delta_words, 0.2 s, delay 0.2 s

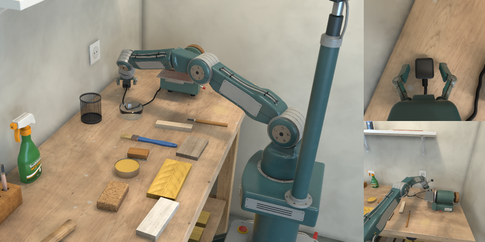R -198 893 1925, -8 79 61, 99 0 12, 59. Base. Camera 926, 2 49 87, 100 -5 0

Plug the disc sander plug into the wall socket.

R up 2 near 1 B500500500
